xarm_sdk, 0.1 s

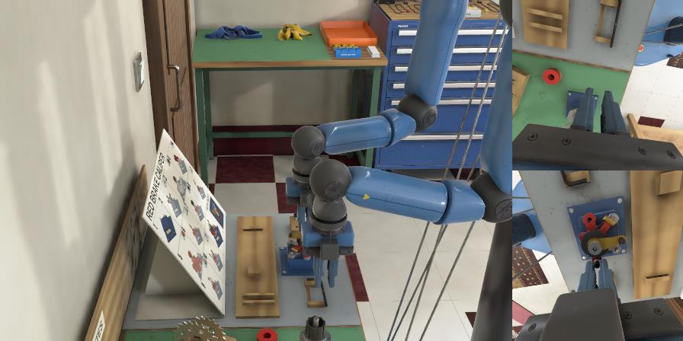R 405 -52 83, 0 0 -100, 100 -1 0, 9. L 397 231 141, 0 0 -100, -100 1 0, 16. Base. Camera 556 1164 881, -2 -88 -47, -100 3 -1
right.set_servo_cartesian([404.8, -51.9, 83.4, -179.9, 0.0, 89.4])
right.set_gripper_position(79)
left.set_servo_cartesian([397.4, 231.2, 141.0, -179.9, -0.1, -90.8])
left.set_gripper_position(141)
base.move(0.0, 0.0, 0.0)

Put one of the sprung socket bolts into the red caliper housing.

right.set_servo_cartesian([404.9, -51.9, 82.1, -179.9, -0.1, 89.2])
right.set_gripper_position(215)
left.set_servo_cartesian([397.5, 231.2, 141.0, -179.9, -0.1, -90.8])
base.move(0.0, 0.1, 0.0)
